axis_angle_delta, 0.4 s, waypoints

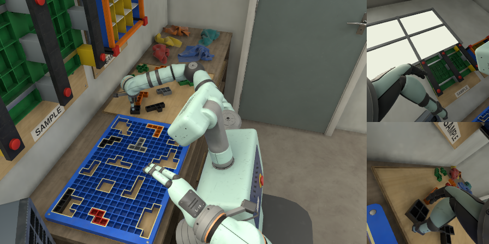R 619 -461 63, -1 1 -100, 33 -94 -1, 62, tips 13 2 104, 18 77 106, 4 76 105. L 197 264 475, 65 -48 -58, -63 7 -77, 81, tips 13 10 103, 18 -89 104, 3 -90 105. Base. Camera 69 606 954, 20 -73 -65, -96 -27 2

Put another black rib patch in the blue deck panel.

right position: -0.1 -1.3 -0.8; rotation: -0.01 -0.23 -0.97 1.8; thumb: 0.0 0.0 0.0; index: 0.0 0.0 0.0; middle: 0.0 0.0 0.0
base: 0.0 0.0 0.0
